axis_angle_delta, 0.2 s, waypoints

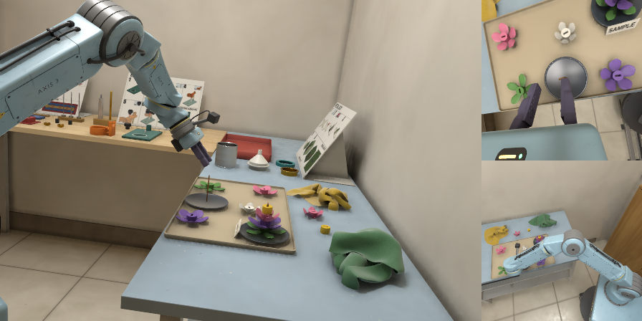R 725 56 123, 37 -52 -77, -81 -58 0, 34. Base. Camera -18 -666 389, 76 61 -24, 65 -75 12

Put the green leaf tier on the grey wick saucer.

position: 4.3 2.9 -1.5; rotation: -0.27 -0.22 0.94 8.0
base: 0.0 0.0 0.0
